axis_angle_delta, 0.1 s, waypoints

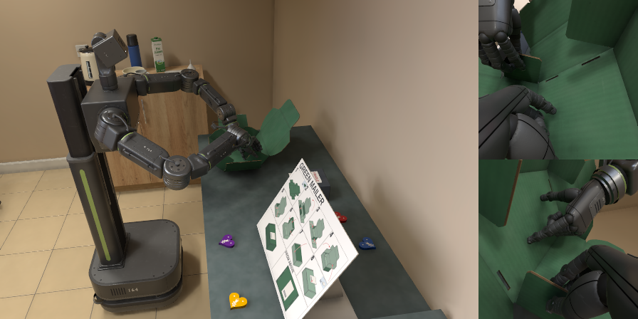R 616 -111 826, 55 0 -84, 0 100 0, 0, tips 10 33 105, 20 43 105, 3 43 105, -11 43 102, -24 41 92. L 553 1 771, 1 -1 -100, -50 87 -1, 61, tips 13 12 102, 13 -87 104, 5 -37 63, -8 -33 56, -18 -33 50. Base. Camera 406 -1462 1662, 9 84 -53, 99 -12 -3

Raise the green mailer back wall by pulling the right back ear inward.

right position: -2.6 0.3 -1.7; rotation: 0.00 -1.00 0.00 7.1; thumb: 0.7 3.0 -1.6; index: -0.4 -1.3 -0.7; middle: 0.1 -0.6 -0.3; ring: 0.1 -0.5 -0.2; little: 0.0 0.1 0.0
left position: -0.1 0.2 -1.6; rotation: 0.71 0.66 0.23 0.9; gripper: 4.5; thumb: 0.4 -0.6 0.1; index: 0.2 1.2 0.3; middle: 0.0 0.0 0.1; ring: 0.0 0.0 0.0; little: 0.0 0.0 0.0
base: 0.0 0.0 0.0
